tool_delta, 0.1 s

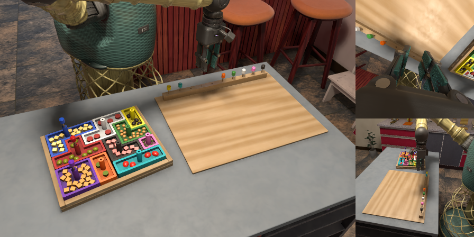R 109 570 887, -3 100 2, -82 -2 -58, 32. Base. Camera 748, 1 69 73, 100 -2 0

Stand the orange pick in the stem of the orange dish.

R498437499501500503500 B500500500
